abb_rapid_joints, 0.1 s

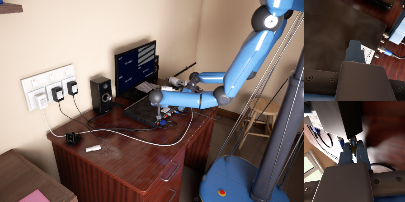R joints -28 9 76 45 -67 16, 438 134 20, 0 73 -68, -1 -68 -73, 12. L joints 24 11 78 50 -94 -96, 517 222 54, 23 -73 -64, -96 -30 -1, 0. Torso joints 677. Base. Camera -55 1230 708, 48 -74 -48, -83 -56 3
T_ROB_R: MoveAbsJ [-27.6,8.5,76.5,44.7,-66.5,16.3], vmax, fine, tool0;
T_ROB_R: g_MoveTo 12.2;
T_ROB_L: MoveAbsJ [23.7,10.9,77.7,50.0,-93.8,-95.6], vmax, fine, tool0;
T_ROB_L: g_MoveTo 0.0;
Set_torso [676.5];
Set_base [0.0,0.0,0.0];

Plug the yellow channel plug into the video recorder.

T_ROB_R: MoveAbsJ [-26.7,8.2,75.4,48.2,-65.2,13.8], vmax, fine, tool0;
T_ROB_R: g_MoveTo 0.0;
T_ROB_L: MoveAbsJ [23.7,11.0,77.4,49.8,-93.6,-95.6], vmax, fine, tool0;
Set_base [-0.1,0.0,0.0];
